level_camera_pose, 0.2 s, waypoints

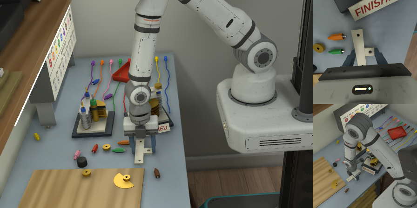R -102 909 1206, 1 100 0, 100 -1 -1, 57. Base. Camera 924, -3 52 85, 100 6 0
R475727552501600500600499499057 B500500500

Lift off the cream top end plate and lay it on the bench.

R475727552500600500600500499069
